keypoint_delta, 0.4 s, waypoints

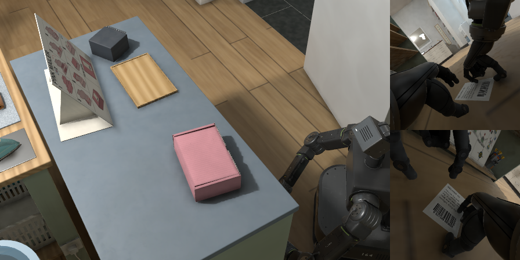R 239 2087 1325, -7 100 2, -95 -7 31, 29, tips 13 11 90, 13 68 92, 5 37 63, -8 34 55, -18 33 50. L 203 2036 1247, -8 84 53, 35 52 -78, 46, tips 13 -10 105, 20 -67 106, 5 -69 106, -8 -34 56, -18 -33 50. Base. Camera 2089, -4 75 66, 100 5 0

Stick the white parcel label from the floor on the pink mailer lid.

R501502503494500501503500499t499500499i500500500m500500500r500500500l500500500 L536535488488466559499477512t500489500i500511500m500513500r500500500l500500501 B500500500
